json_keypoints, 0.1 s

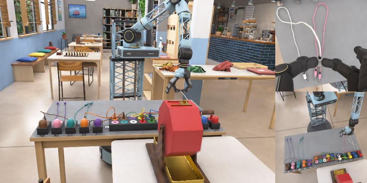R 641 214 141, 12 -10 -99, -35 -93 5, 6, tips 0 -19 158, 30 94 176, 0 11 159, -30 94 176. Base. Camera 1984 -549 614, -91 29 -31, 30 95 4
{"arm": {"points": [626.9, 226.0, 259.9, 645.3, 226.5, 140.6, 636.1, 202.2, 142.0], "thumb": [0.0, -18.7, 158.3], "index": [30.3, 94.5, 176.3], "middle": [0.0, 10.6, 159.4], "ring": [-30.3, 94.1, 175.9]}, "base": [0.0, 0.0, 0.000]}

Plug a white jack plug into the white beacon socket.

{"arm": {"points": [630.1, 197.9, 270.0, 658.5, 198.4, 152.9, 650.9, 179.9, 152.7], "thumb": [0.0, -12.8, 155.2], "index": [30.3, 95.0, 175.9], "middle": [0.0, 2.6, 154.4], "ring": [-30.3, 94.2, 175.9]}}
